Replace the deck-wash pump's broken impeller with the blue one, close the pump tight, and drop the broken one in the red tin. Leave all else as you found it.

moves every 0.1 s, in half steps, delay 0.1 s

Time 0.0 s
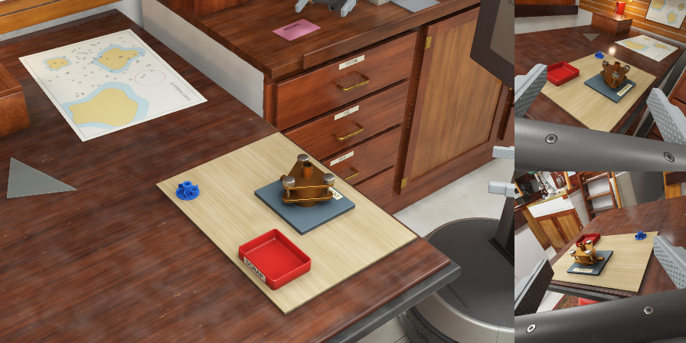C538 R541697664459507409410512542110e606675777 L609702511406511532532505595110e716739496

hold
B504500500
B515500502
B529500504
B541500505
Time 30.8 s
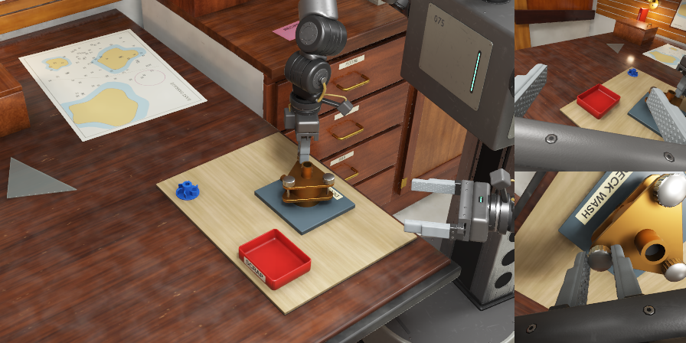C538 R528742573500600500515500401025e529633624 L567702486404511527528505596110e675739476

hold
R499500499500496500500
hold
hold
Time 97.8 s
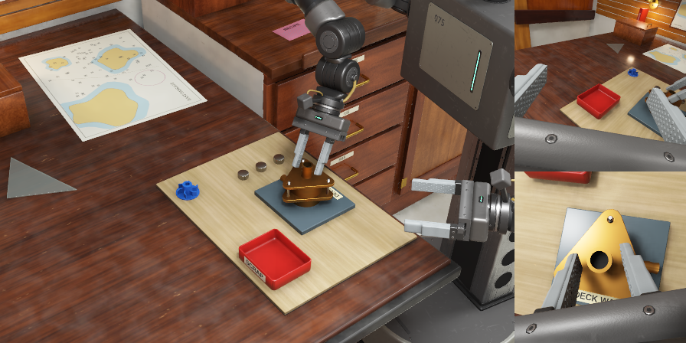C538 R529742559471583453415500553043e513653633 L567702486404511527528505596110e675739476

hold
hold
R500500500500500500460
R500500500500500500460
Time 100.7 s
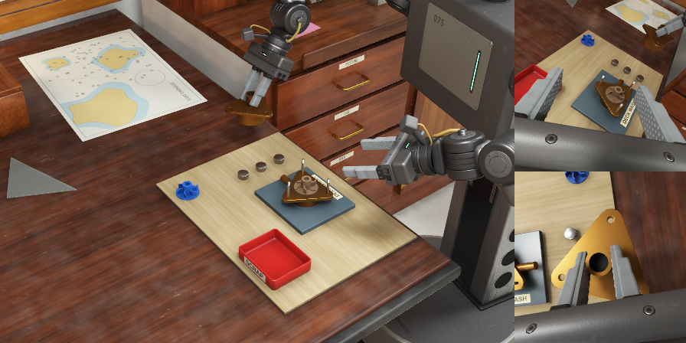C538 R496727608457583465437500578023e511648688 L547708529422541547548492587079e634718464

Re504502514 L475530593488498465491e361388525
L476534580487492467500e368384545
R503496497500500500500 L478538569484488467492e377386558
Re501496501 L478538553483482471500e396394567
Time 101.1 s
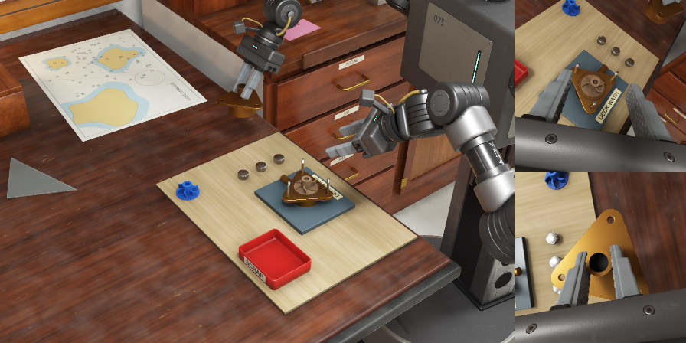C538 R492727614456583466440500580023e512650694 L541715549434562542545487588060e606695469

L478536542483476477492e409402574
L476536529483472480500e423404579
L475536518482470484494e433410582
R503496500 L474542511484470488500e443426583
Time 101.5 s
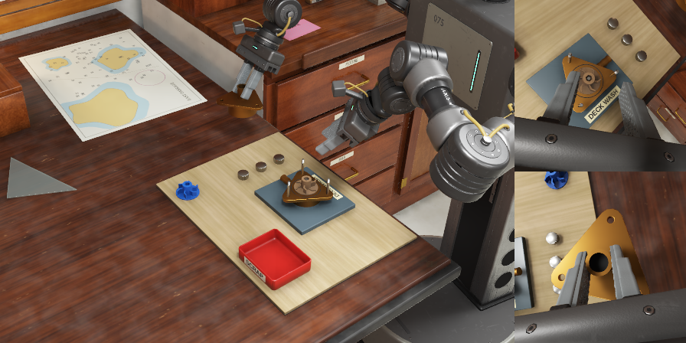C538 R492727614456583466440500580023e512650694 L535723559442578524528492596044e585674484

L476548508488472492500e455446576
L486552503493482496500e471472552
L496550499496494499500e486494525
L503532497e495502506
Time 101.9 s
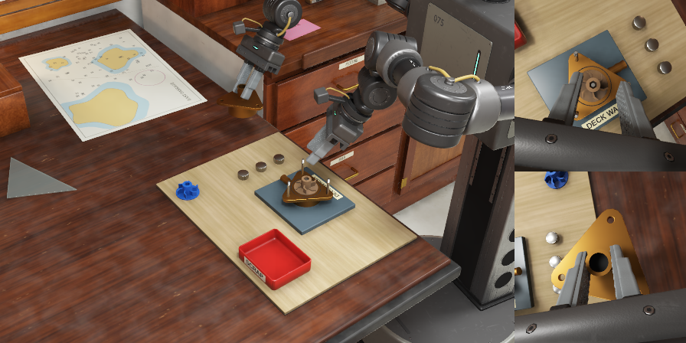C538 R492727614456583466440501580023e512650694 L530733561444583505508499600038e576662499

L504512498500500500500
hold
L501498501
hold
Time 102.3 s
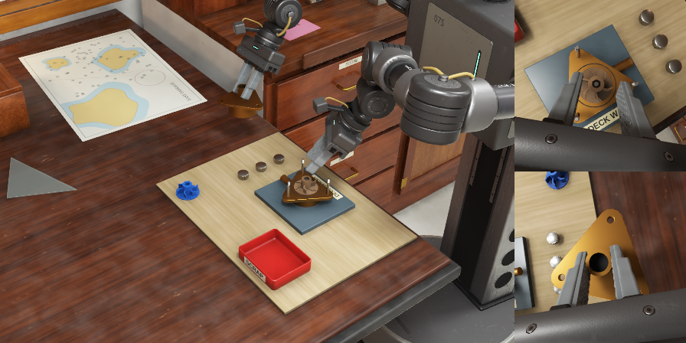C538 R492727614456583466440500580023e512649694 L530738561444583504508500600038e575662501

hold
L501498499
R503494500 L501498499
hold
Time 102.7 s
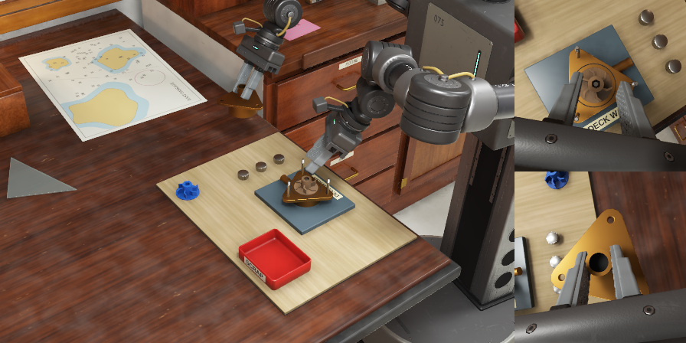C538 R492727614456583466440500580023e512650694 L530737561444583504508500600038e575662500

hold
hold
L497514500e499500501
L492530500500500500497e495504506
L490538502e492516506
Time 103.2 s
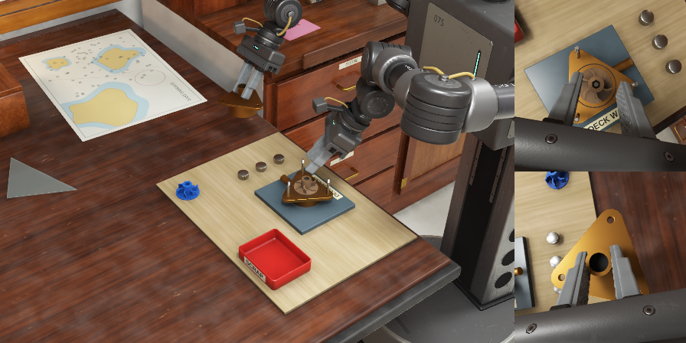C538 R492727614456583466440500580023e512649694 L530738560444583504508500600038e575662501

R501496499 L492538500e492526503
L494534500
L496524499
L500514500
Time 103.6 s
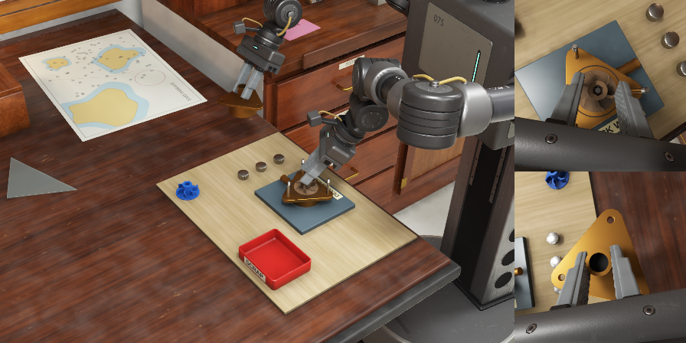C538 R492727614456583466440500580023e512649693 L528746561445583504508500600035e573667501

hold
hold
L500498500500500500465
hold
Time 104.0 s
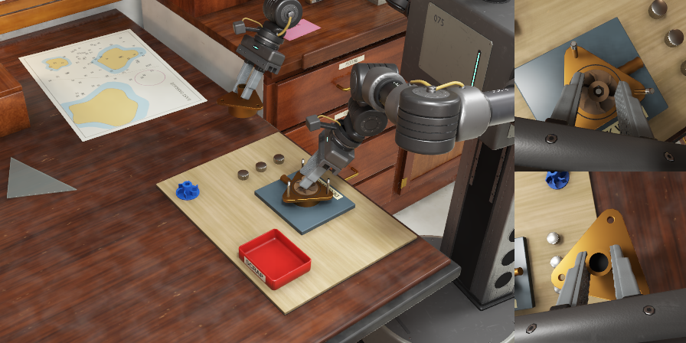C538 R492727614456583466440500580023e512649693 L528748561445583504508500600035e573668501

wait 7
L502500504
hold
hold
L502490504
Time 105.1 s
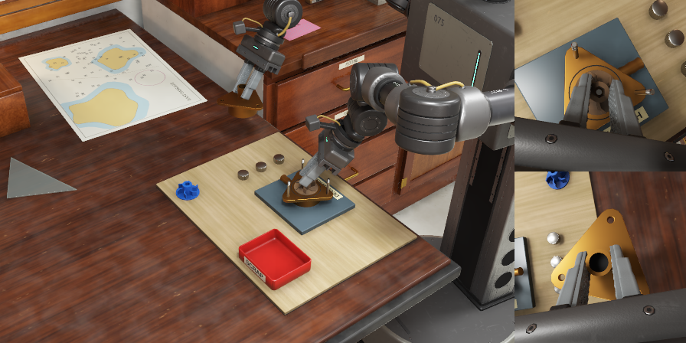C538 R492727613456583466440500580023e512649693 L527748560445583504508500600020e573668501

L503480503
L503470503
L503462503
L503460503
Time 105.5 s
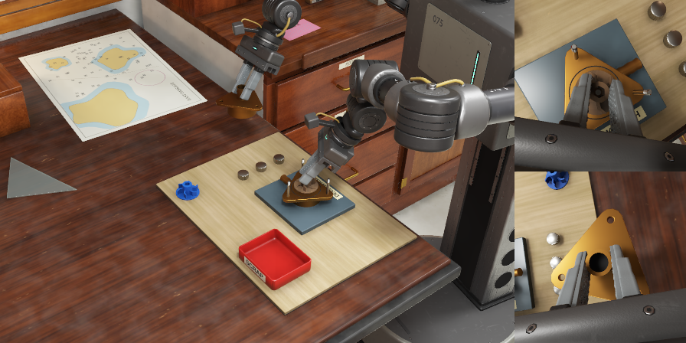C538 R492727613456583466440501580023e512649693 L527746561446584504508500600020e573667502

L503460503
L503458503
L503466500
L501480499
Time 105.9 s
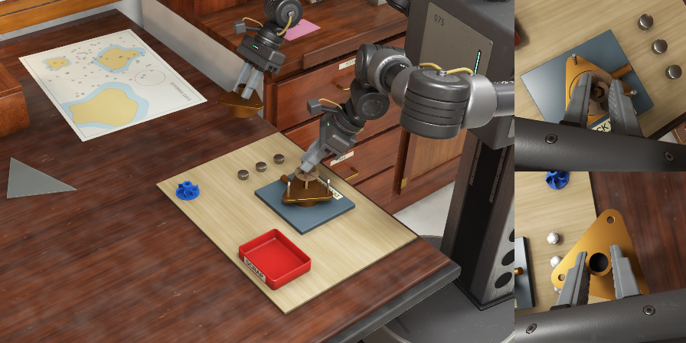C538 R492727614456583466440500580023e512649693 L528738561444583504508500600020e575661502

hold
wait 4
L501500499
hold
L501500499
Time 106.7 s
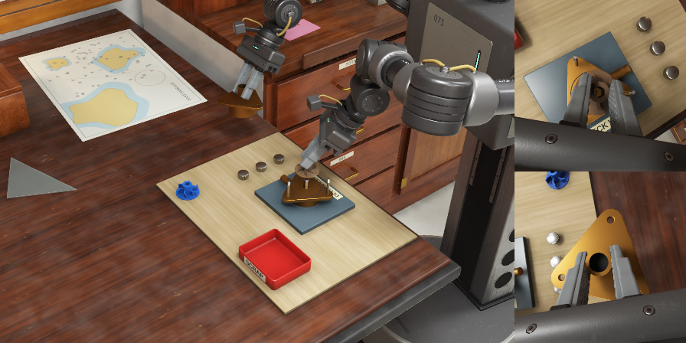C538 R492727614456583466440500580023e512649693 L527736561445583504508500600020e575659501

hold
hold
L495492479
L484488455500498500500
L474486430501492501500
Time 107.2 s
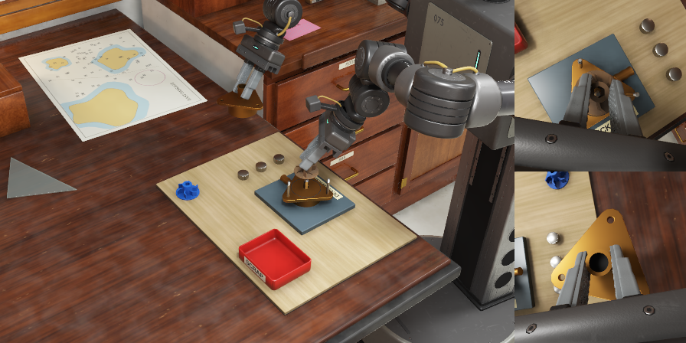C538 R492727614456583466440501580023e512649693 L526736558445583504508500600020e576659500

L468490414501484501500
L464498408500476500500
L464506408500470500500
L467514411499470501500e515510481
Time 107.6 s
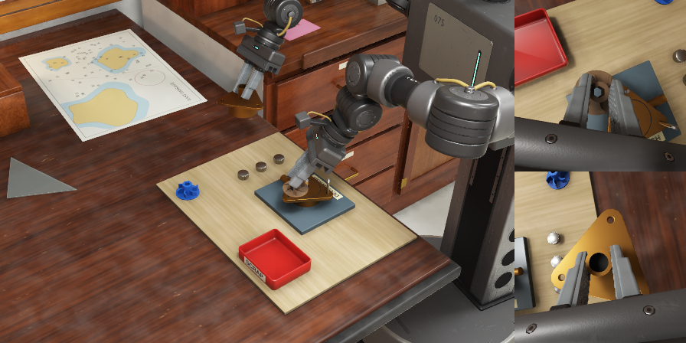C538 R492727614456583466440500580023e512649693 L519735540445583497494500600020e583661490

R501496501 L468522414499472501500e511512485
L471530419500480500500
L473538429500488500500
L479538443
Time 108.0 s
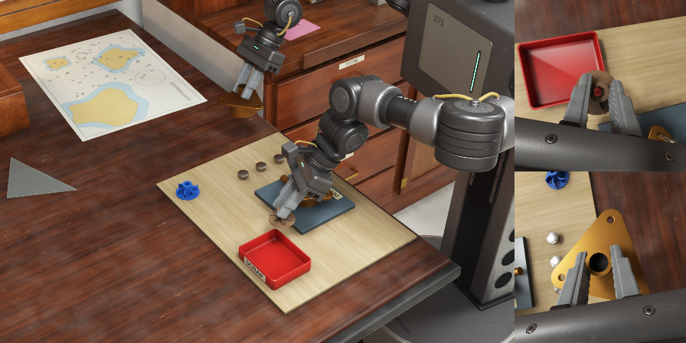C538 R492727614456583466440500580023e512649694 L512740522446583487477500597020e586665486

L485532460
L493516478
hold
hold
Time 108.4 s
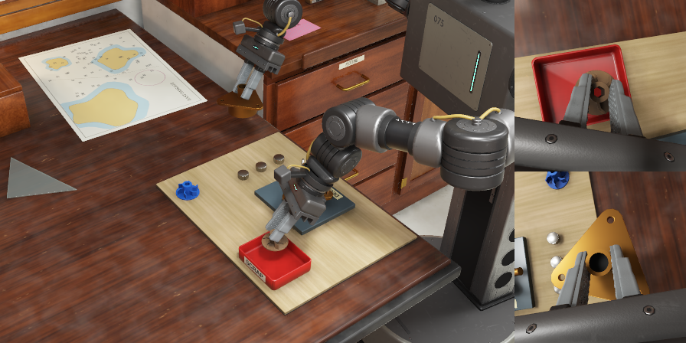C538 R492727614456583466440500580023e512649694 L509746514446583487476500597020e588671482

hold
hold
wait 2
L500498503
hold
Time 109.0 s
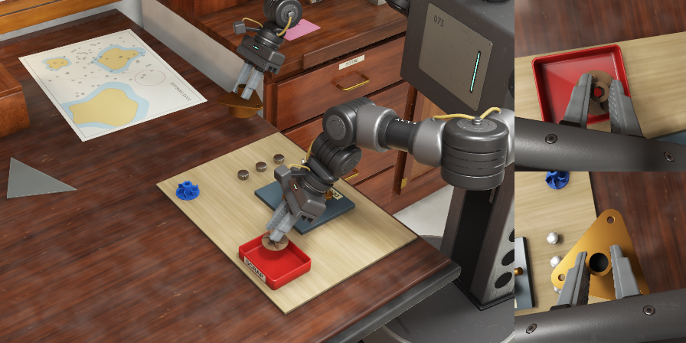C538 R492727614456583466440500580023e512649694 L509746514446583487476500597020e588671482

hold
hold
L502504486
L502512474
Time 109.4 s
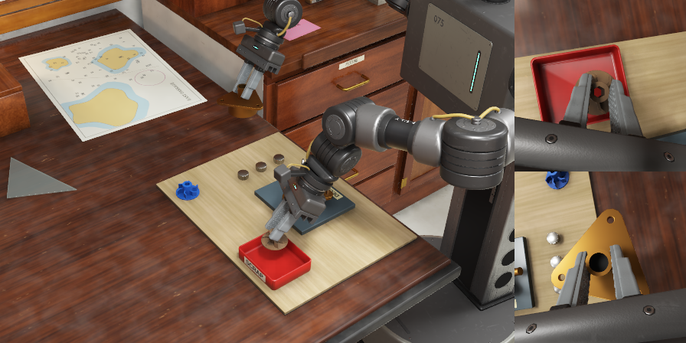C538 R492727614456583466440500580023e512649694 L509746514446583487476500597020e588671482

L502530477
L501546490
L501544499
L501532501500500500518
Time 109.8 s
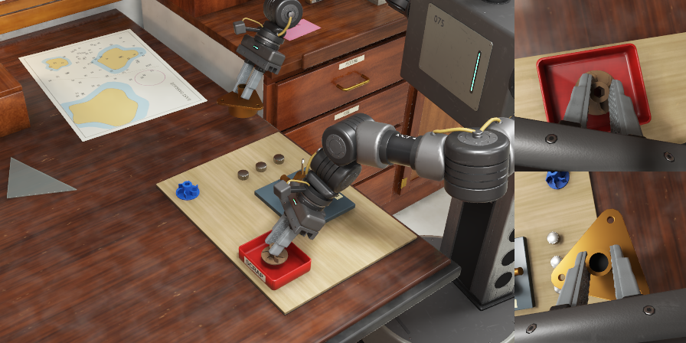C538 R492727614456583466440500580023e512649694 L509753510446583487476500597020e589676480

L500516500
hold
hold
hold
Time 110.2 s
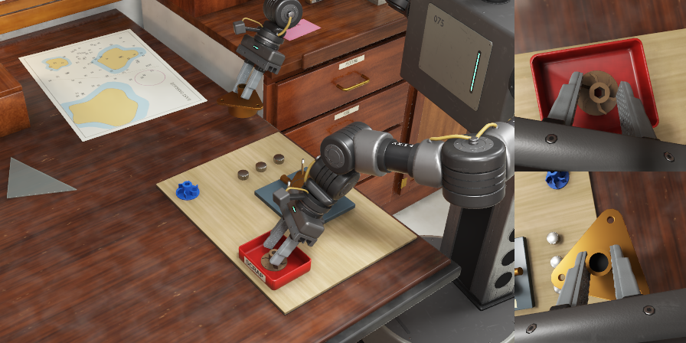C538 R492727614456583466440500580023e512649694 L509757510446583487476500597038e589679480

hold
L503472500
L499448504
L480444528499504501500
L459456557499508501500
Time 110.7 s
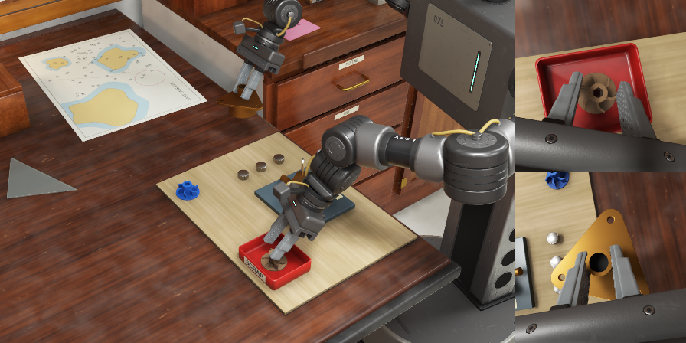C538 R492727614456583466440500580023e512649694 L509751511446583487476500597038e589675480

L446476575499512501500e450482555
L439490582500514503500e448490561
L438496587500514503500
L438498587500514503500
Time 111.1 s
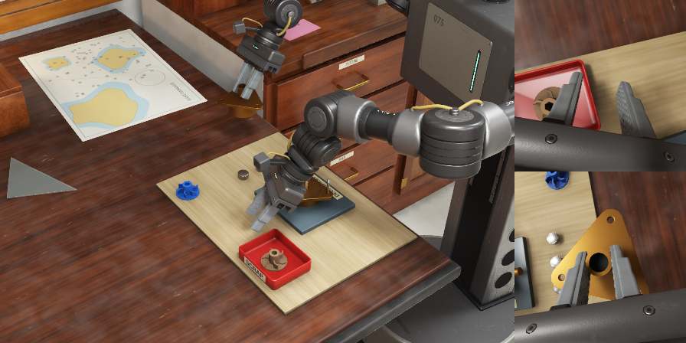C538 R492727614456583466440501580023e512649693 L498745525444582491484500599038e580671491

L439498585500516503500
L437496584500516503500
L437496584500514503500
L439498585500514503500
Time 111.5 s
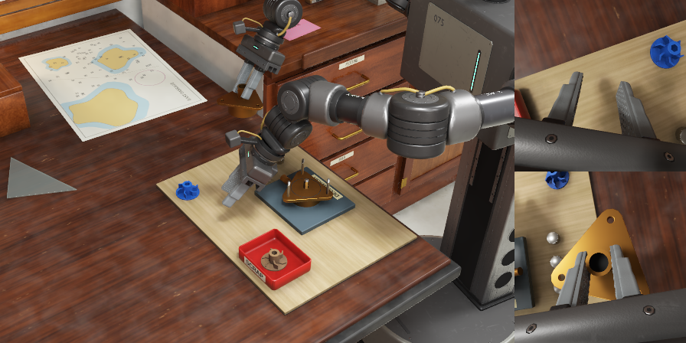C538 R492727614456583466440500580023e512649693 L484745544442582497495500600038e569673507

L439498585500514503500
L443498581500514503500
L455506564500512503500
L471514541
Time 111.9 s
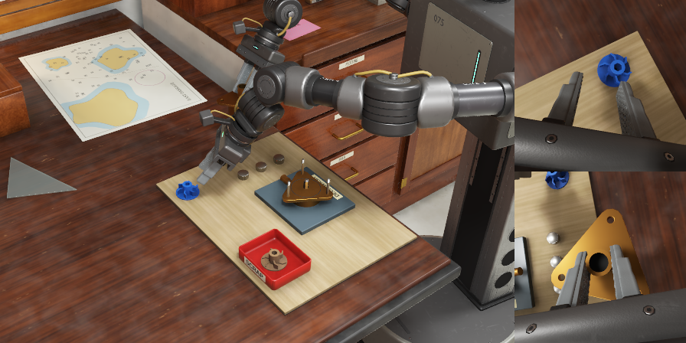C538 R492727614456583466440500580023e512649693 L470745562441581504506500600038e561676526

L487512518500502503500
hold
hold
L500496500500500500500
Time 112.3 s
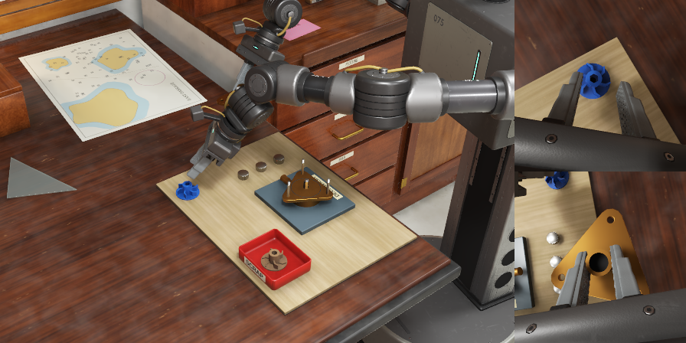C538 R492727614456583466440501580023e512649693 L466747568441580505509500600038e559679533

L500498500
hold
hold
hold
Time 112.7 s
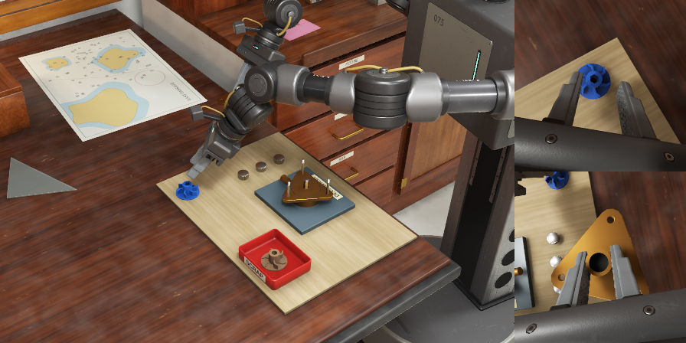C538 R492727614456583466440501580023e512649693 L466747568441580505509500600038e559679533

hold
L501498499
hold
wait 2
L493512499500500500497
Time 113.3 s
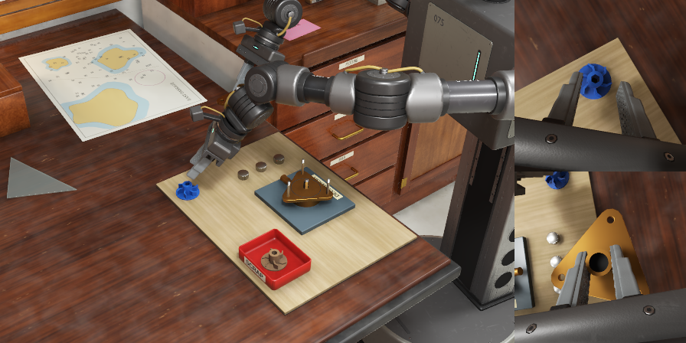C538 R492727614456583466440500580023e512649693 L466747568441580505509500600038e559679533

L484528497
L481536497
L481536497
L487530499
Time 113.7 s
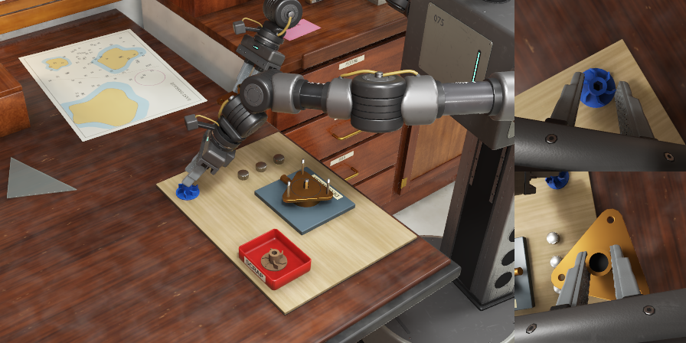C538 R492727614456583466440500580023e512649693 L463753567441581505509500600035e558683537

L494524500
L497512500
hold
hold
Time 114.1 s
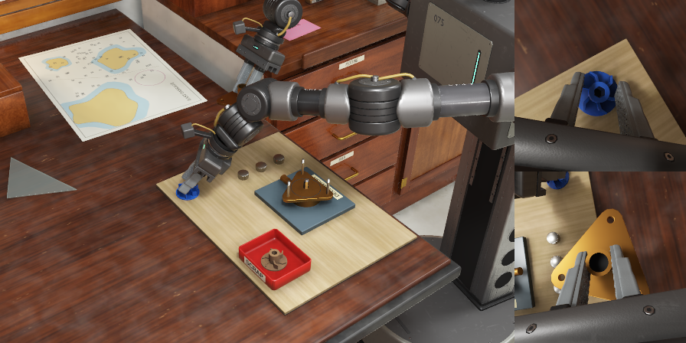C538 R492727614456583466440500580023e512649693 L461758567441580505509500600035e558687541

L503498500500500500465
hold
hold
hold
hold
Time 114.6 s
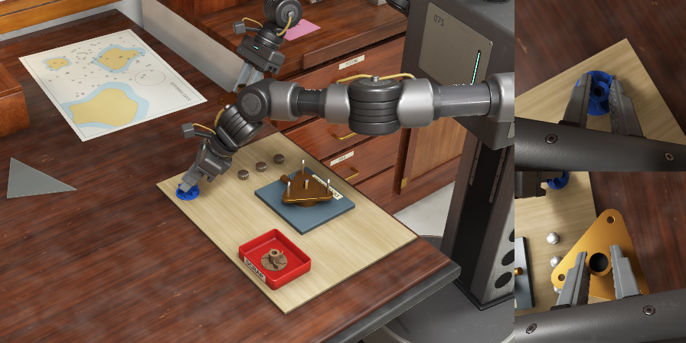C538 R492727614456583466440500580023e512649693 L461758567441581505509500600021e558687540

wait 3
L507472498
L513444498
L521418498
L531410499
